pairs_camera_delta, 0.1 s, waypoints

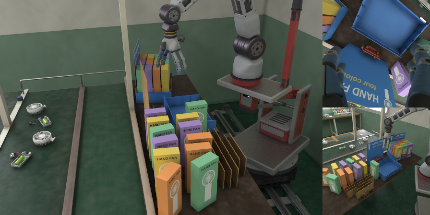R 47 -192 1521, 4 88 48, 68 33 -66, 126, tips 18 -74 147, 18 74 147, -18 74 147, -18 -74 147. Base. Camera 834, -4 -88 -47

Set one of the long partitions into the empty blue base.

position x=+0 y=+0 z=+0 rotation rx=-0.1 ry=+0.0 rz=+0.0 | base forward=-30 left=-45 turn_left=+9.0
